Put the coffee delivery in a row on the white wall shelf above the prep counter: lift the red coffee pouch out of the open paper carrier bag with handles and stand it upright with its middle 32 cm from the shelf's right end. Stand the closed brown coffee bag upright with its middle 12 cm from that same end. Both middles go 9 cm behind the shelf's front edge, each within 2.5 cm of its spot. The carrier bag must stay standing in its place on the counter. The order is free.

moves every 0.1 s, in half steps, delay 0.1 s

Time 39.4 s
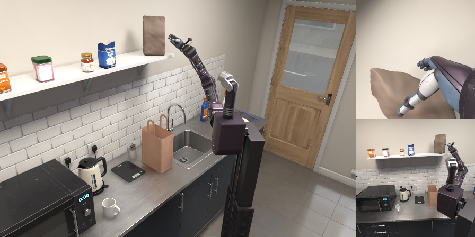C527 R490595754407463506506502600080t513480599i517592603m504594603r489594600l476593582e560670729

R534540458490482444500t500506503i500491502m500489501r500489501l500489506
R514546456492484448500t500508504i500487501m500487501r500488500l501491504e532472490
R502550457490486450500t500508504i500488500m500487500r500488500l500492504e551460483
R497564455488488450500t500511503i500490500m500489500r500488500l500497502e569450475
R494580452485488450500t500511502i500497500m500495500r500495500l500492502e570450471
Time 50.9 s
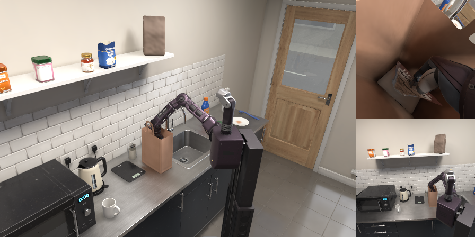C527 R467784709473595484554529579001t512529604i514543605m503543604r490539602l477540592e517692704

hold
hold
R501494498
R501480498t502518493r500499500e502484504
R501464498e502466504
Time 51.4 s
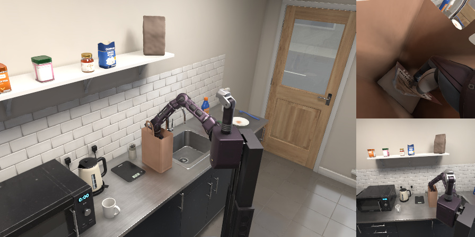C527 R467783709473595484554529579000t512529604i514542605m503542604r490539602l477539592e517692704

R503448497e503452503
R504440495e507448504
R503442497e506450502
R504450498e503454503
R501454498e503456503
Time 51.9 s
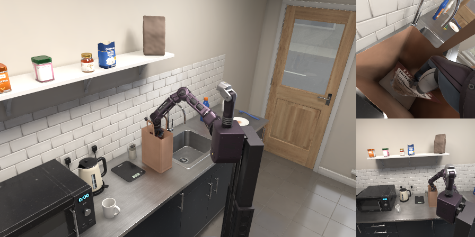C527 R467770709473595484554529579000t512530604i514542605m503542604r489539603l477539592e517680704

R501456498e502458504
R503454497e502456504
R503458497e499458502
R503470497t501516493i502487494r500498499e497466500
R503484497
